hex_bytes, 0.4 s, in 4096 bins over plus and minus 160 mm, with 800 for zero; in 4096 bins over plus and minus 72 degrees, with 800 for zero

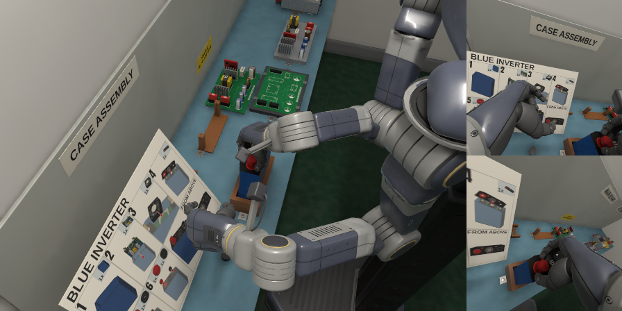R 60 750 574, 0 100 0, -50 0 87, 32, tips 14 23 124, 23 70 125, 6 71 125, -10 41 64, -22 40 58. L -34 699 414, 2 64 76, 100 0 -3, 32, tips 15 -14 124, 15 -79 126, 6 -44 74, -10 -40 66, -22 -39 60. Base. Camera 950, 2 79 62, 100 -2 0

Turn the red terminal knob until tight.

7F38048038047FE30FA898008008008008008008008008008007F481480C7FD80E803802802800800800A9A800800800800800800800800800800800800800800800800800800
